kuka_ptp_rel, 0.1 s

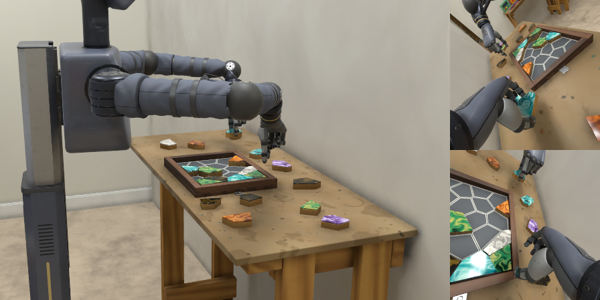R joints 92 34 -99 97 90 -51 0, 536 -45 85, -4 -10 -99, 45 89 -11, 34, tips 15 14 124, 14 81 125, 6 44 74, -10 40 66, -21 39 59. L joints 81 60 -85 84 121 -73 -73, 528 291 83, 0 0 -100, 1 100 0, 31, tips 15 -15 124, 15 -77 125, 6 -44 64, -10 -43 57, -22 -41 52. Torso joints 696. Base. Camera -54 -1759 623, 25 93 -28, 97 -26 1

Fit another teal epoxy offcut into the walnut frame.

R: PTP_REL {A1 -2.49, A2 -1.30, A3 2.66, A4 -8.11, A5 6.40, A6 -2.96, A7 -14.24}
R: GRIP(34.2)
L: PTP_REL {A1 1.11, A2 -2.09, A3 -1.49, A4 0.99, A5 0.67, A6 -4.40, A7 -6.29}
L: GRIP(15.6)
SET_torso({t1 -0.8})
